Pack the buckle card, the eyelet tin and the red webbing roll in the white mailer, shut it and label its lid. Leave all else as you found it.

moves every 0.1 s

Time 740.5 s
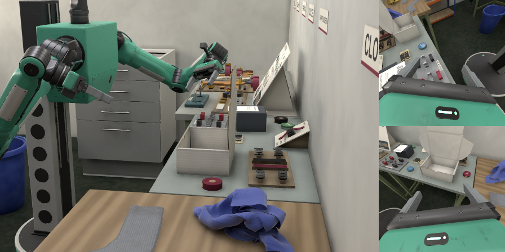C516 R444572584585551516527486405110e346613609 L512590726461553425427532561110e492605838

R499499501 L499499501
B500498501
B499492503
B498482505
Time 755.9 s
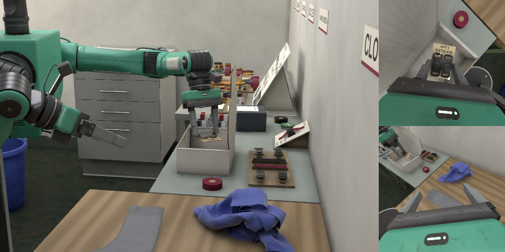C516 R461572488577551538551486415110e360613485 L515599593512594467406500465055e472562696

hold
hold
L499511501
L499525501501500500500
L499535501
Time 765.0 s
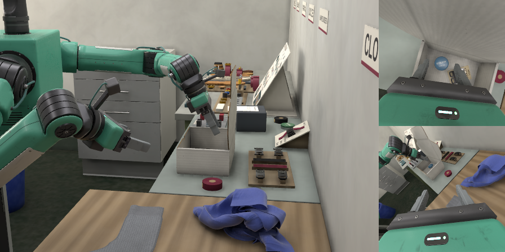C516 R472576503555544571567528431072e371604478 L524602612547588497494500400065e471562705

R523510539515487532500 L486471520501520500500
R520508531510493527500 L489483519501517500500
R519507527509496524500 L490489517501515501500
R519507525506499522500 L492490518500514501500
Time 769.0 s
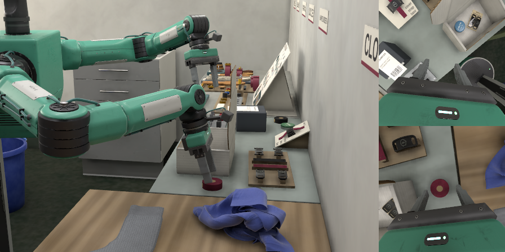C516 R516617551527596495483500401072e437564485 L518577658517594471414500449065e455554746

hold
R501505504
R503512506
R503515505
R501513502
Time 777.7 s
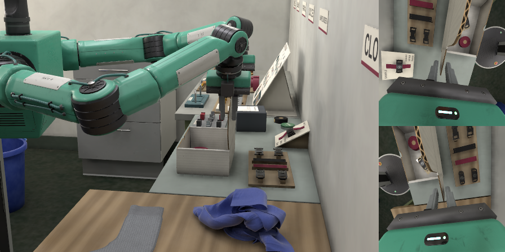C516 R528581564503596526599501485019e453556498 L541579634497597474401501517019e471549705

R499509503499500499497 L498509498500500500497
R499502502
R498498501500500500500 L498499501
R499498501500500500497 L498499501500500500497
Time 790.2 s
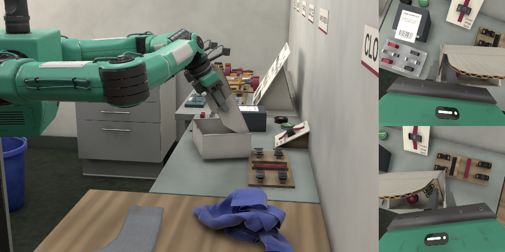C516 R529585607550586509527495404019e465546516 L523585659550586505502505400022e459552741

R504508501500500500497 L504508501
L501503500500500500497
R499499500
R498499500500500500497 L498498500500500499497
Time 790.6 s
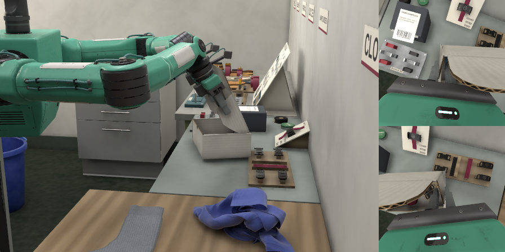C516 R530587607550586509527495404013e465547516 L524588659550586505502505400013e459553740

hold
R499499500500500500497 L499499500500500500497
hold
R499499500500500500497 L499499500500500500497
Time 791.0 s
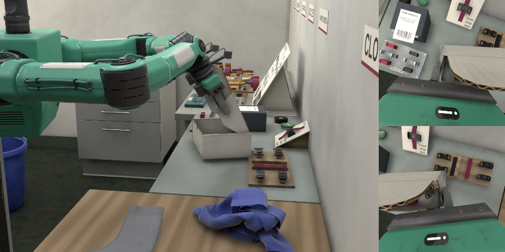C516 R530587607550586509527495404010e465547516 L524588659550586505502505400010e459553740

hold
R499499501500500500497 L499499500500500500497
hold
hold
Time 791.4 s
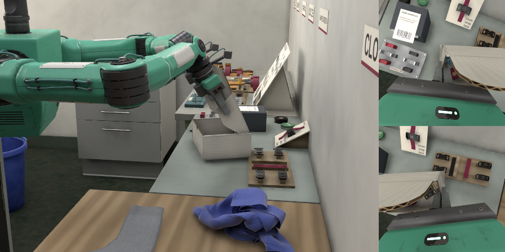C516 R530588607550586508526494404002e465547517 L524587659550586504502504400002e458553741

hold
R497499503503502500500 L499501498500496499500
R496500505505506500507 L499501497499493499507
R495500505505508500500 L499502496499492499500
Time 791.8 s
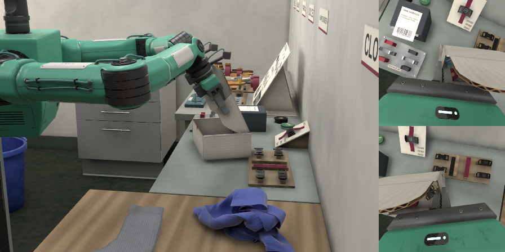C516 R530588607552585507519496402002e465547517 L524587659551586505508501400003e459554740

R494500505505509501500 L499502496498492499500
R492500505505509500500 L499502497498495499500
R491501503504508500500e501500502 L499502497499498499500
R489502499503507500500 L499502495500502499500
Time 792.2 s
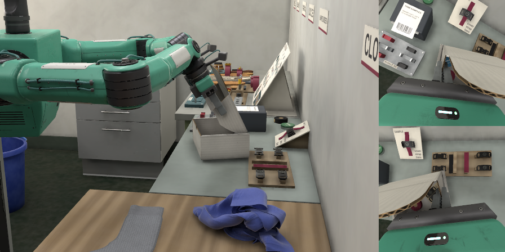C516 R528588608553584505507501400003e466547518 L524588658553585505514497401003e459555740

R487503495502506500500 L499502492501504499500
R486503491501507500500 L499502488501506499500
R485504488501507499500 L497502485501508499500
R484503486501507499500 L496502483501509498500
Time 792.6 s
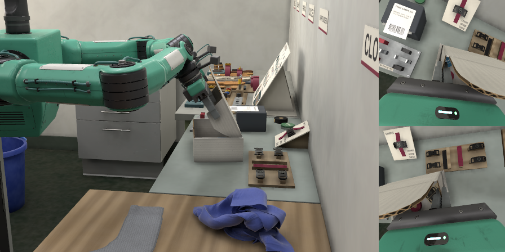C516 R523590605554584500497502400003e465548515 L524588654554584501507497400003e460556739

R483502485500507499500 L496502482501508498500e504498493
R483502485500507499500 L495502481500508499500e504499493
R483502484500506499500 L495502481500507499500
R483503483500506499500 L494502480500507499500
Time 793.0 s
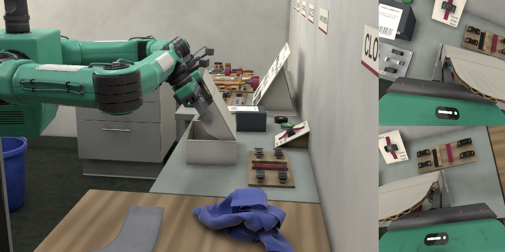C516 R516591597557582494486503401003e462549510 L522590646556583495496497400003e461556737

R484502482500506499500 L494501478501507498500
R485503481500505499500 L494502478500506498500
R487503481500504499500 L494503478500505499500
R489504482 L494503479500503499500
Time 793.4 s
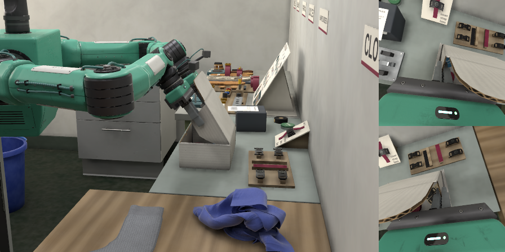C516 R511592590559580490479503402003e458549504 L520590638558581491489497401003e463557733

R491504482500501500500 L494503480500502499500
R492505483500501499500 L493504481500502499500
R493506484500500499500 L493505482500501498500
R494507486500500498500 L493506484500501498500
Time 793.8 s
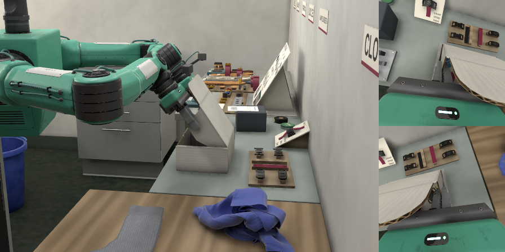C516 R508593583561579489479503402003e453551498 L518591632560579490488496401003e465558728

R494507487500500497500e490503489 L494506485500501497500
R494508490499500496500e493502493 L494507488500501496500
R494508494499500496500 L494507492500501495500
R495509497499500496500 L495508495500501495500
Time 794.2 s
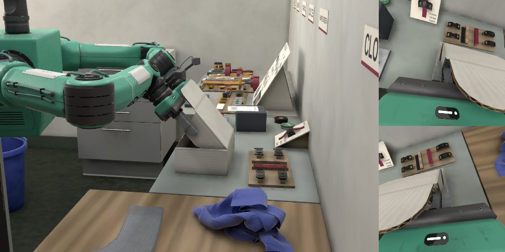C516 R506596579566574488479504402003e449552494 L516594628566575488487496401003e466560726

R495509499500500496500 L495508497500500495500
R496509500500499496500 L495508498500500496500
R496508501500499497500 L496507499500501497500
R497506501499500498500 L498505499500501498500
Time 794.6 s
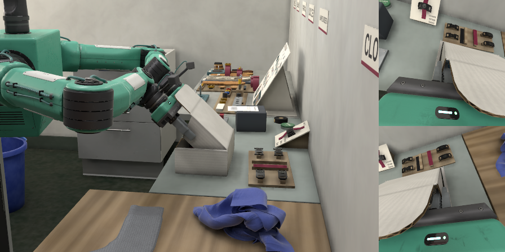C516 R505598579572568488480504402003e448554494 L515597627571569487486496401003e465563726

R498505501 L498504499500500498500
R498504501500500500500 L498503499
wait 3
R499499500500500500500
hold
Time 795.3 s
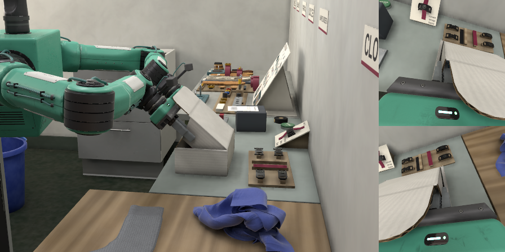C516 R505599579573567487479504402003e449555494 L515598627573567487487495401003e465564727

hold
hold
R499499501500500500511
hold
hold
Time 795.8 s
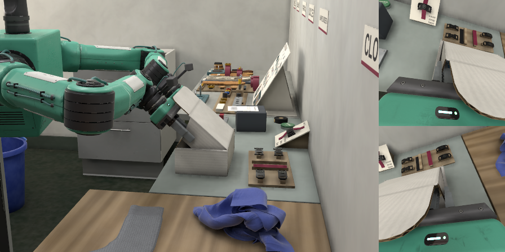C516 R505599579573568487479504402014e449555494 L515597627572568487486495401002e465564727

R492493502500500501500
R482485504
R475479501
R474478494500499500500
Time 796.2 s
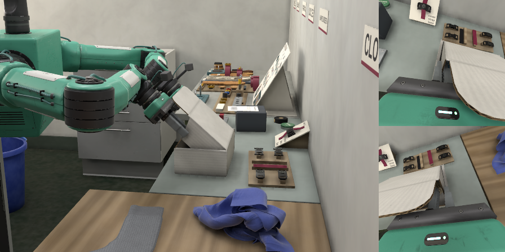C516 R499595579572568488479504402014e448553494 L515597627572568487486495401003e465564727

R479482477501498501500
R485487460502496501500e449493456
R494491455504491503500
R502491462506486505500
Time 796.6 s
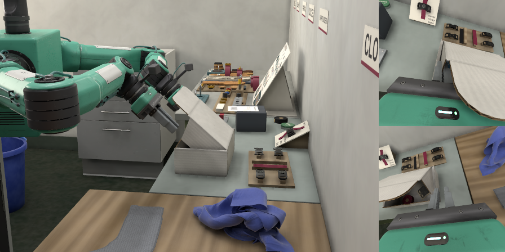C516 R493589568572569492484506401014e429551479 L514598627572568487486496401002e465564726

R511491477508483506500
R516491492509481507500
R521491501509481507500
R524490504509481506500
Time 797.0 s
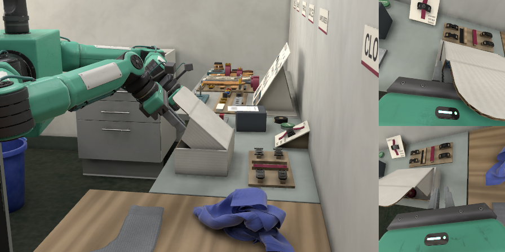C516 R499585560562575521510519402014e413551471 L514598627572568487486496401002e465564726

R526491506509481506500
R527491508510481506540
R527492510509481506540
R527493511509480506540
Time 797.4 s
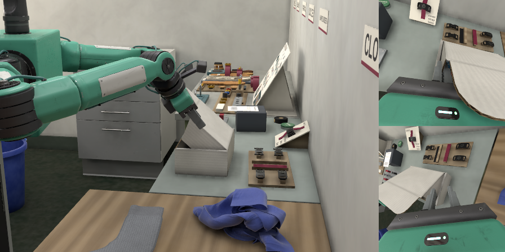C516 R511582562546576546533534412041e418551472 L514598627572568487486496401002e465564726

R526495514509480506540
R525497516509480506540
R523499518508480505500e537505522
R521501519508480505500
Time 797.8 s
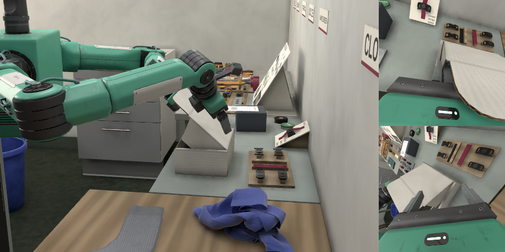C516 R522581568523571566553548430100e431553480 L514598627572568487486496401002e465564726

R518502519508481505500
R517504520508481505500
R515504520508481505500
R512506520507480505500
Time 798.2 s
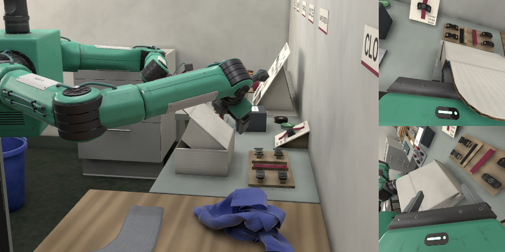C516 R530583575497563577565560453100e447558492 L514598627572568487486496401002e465564726

R509507520507480505500
R507509522507480505500
R503511523506484504500
R498513525505487503500
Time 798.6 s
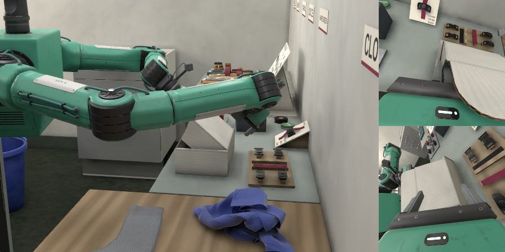C516 R533587584472554579570568479100e460563509 L514598627572568487486496401002e465564726

R493514524503491502500
R491512523501495501500
R493509516500498501500
R496504507
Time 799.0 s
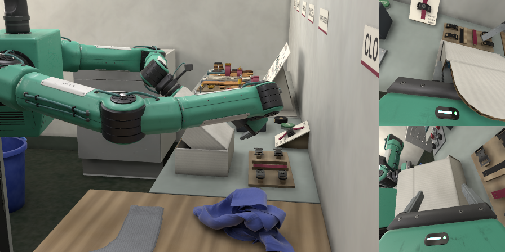C516 R531592593463551578570570487100e464566515 L514598627572568487486496401002e465564726

R498500502500500500500
hold
hold
R498500503
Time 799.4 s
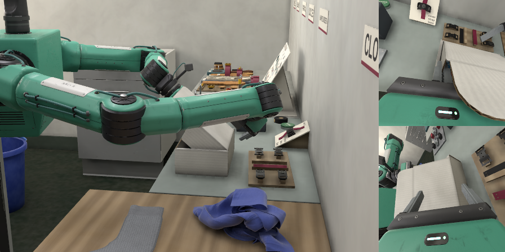C516 R530593593463550578570570488100e464567515 L514598627572568487486496401002e465564726

R495503507
R493505510
R493505510500499500500
R493505510
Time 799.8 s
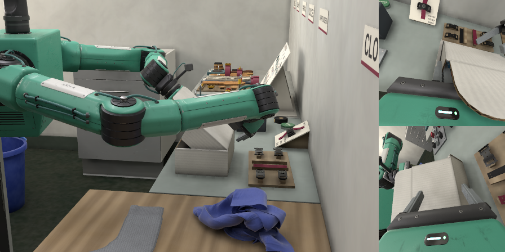C516 R529595596463550578570570488100e463568515 L514598627572568487486496401002e465564726

R493506510
R493505510
R493505510
R495503507
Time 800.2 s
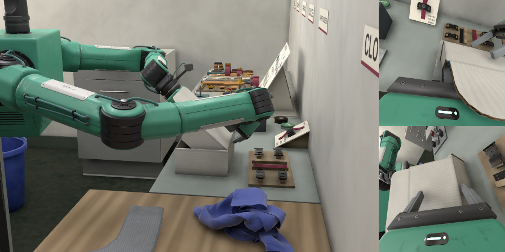C516 R526598601462550578570570488100e463570515 L514598627572568487486496401002e465564726

R497501503 L500500501500500501511
hold
hold
hold
L498498501
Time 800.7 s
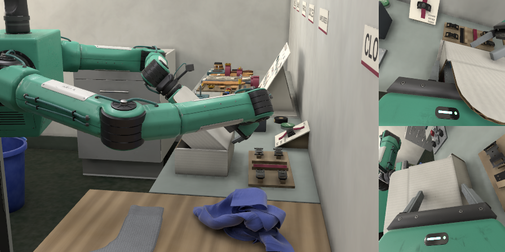C516 R526598601462550578570570488100e463570515 L515598627572569487486496401013e465564726

L492493502
L484485503
L476477503
L472473503
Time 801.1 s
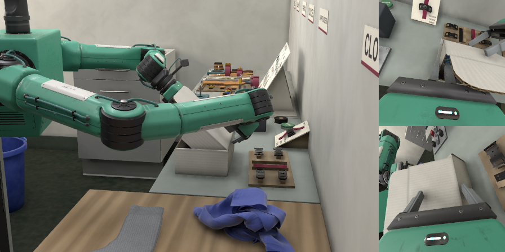C516 R526598601462550578570571488100e463570515 L511594628572569487486496401013e465562728

L469469499501502500500
L467466492501503502497
Re501501503 L469465482502506503500e507476484
Re501502503 L473465474503508505497e509474478
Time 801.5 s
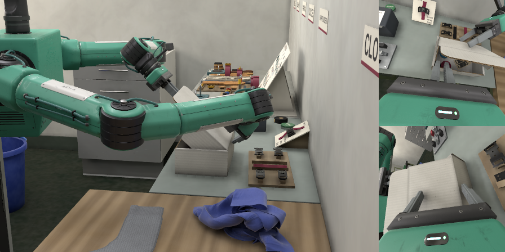C516 R526598601462550578570571488100e463570515 L498582626570570485483496402010e466554725

Re502498503 L479463469503510505500e508474474
L485463467502511504497
L492467468502510503500
L500475471502508502500
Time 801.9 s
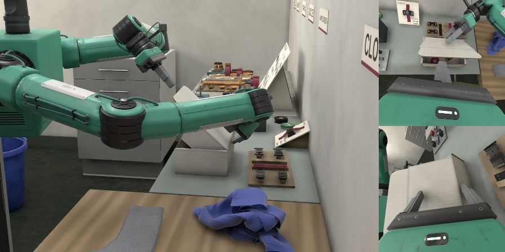C516 R526598601462550578570571488100e463569514 L490565612563575478467500405000e469543713

L507489479501505501500
L511503486
L509507494500501500500
L504504499
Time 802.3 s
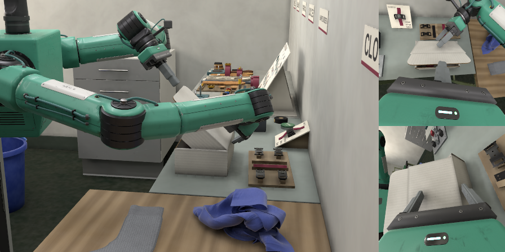C516 R526598601462550578570571488100e463569514 L493564605561576476463501407000e471543708

hold
hold
L499499501
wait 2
L499499502
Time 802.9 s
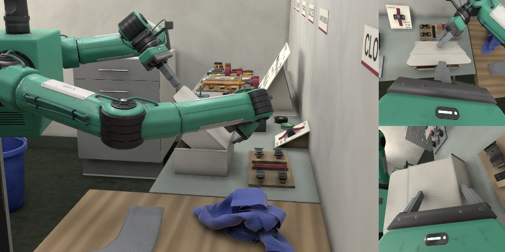C516 R526598601462550578570571488100e463569514 L494564605561576476463501407000e471543708

hold
hold
hold
L499504500499501500500
L501509498
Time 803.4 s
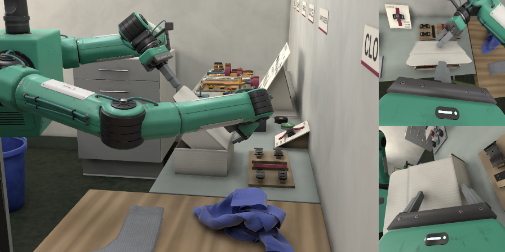C516 R526598601462550578570570488100e463569514 L494565605560576475462500407000e471543708

L503511498
L503508498
L500508500
R498499502500500499500 L499511501
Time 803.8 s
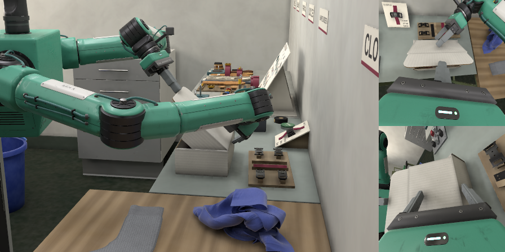C516 R526598601463551578570570488100e463569514 L494569604560576475462500408000e471546708

R498500502500499499500 L497513501
R497500502500499498500 L495515502
R497500502 L494517502
R497500502500500498500 L495518502
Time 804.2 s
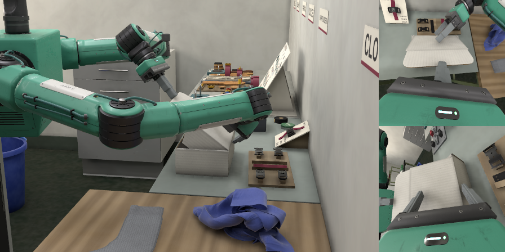C516 R526598601464552578573568488100e463569514 L491574604560576475462500408000e471548708

R497501502500500498500 L496521502
R496501502500499498500 L496523502
R495501502500499499500 L498525502
L502525501
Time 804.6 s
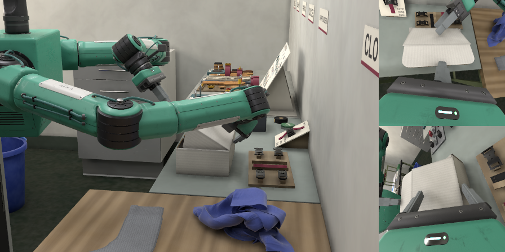C516 R526598601467554578576564488101e462569512 L488581605560576475462500408000e471553709

R495500502500499501500 L505525501
L507524501
L508522501e499510504
L510520500
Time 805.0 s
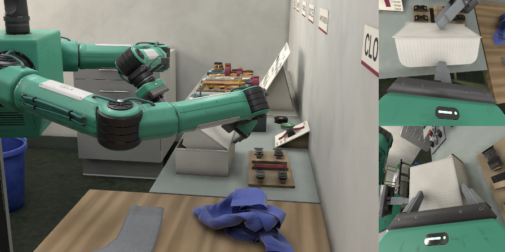C516 R525598601467554577576564488100e461569512 L490591605560576475462500408000e471558710

R497500502 L513518500
L515516500
R497500502499500500500 L516513500500500499500
R497500502499500499500 L516511500
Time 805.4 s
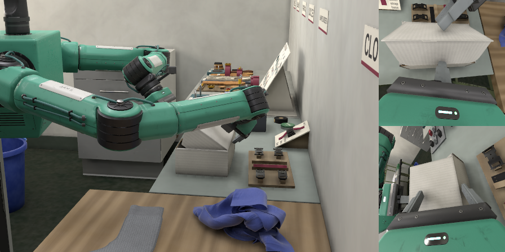C516 R525598601467554577576564488100e461569512 L496597604560576475462500408000e470562710

R497500502 L511507500
hold
hold
hold
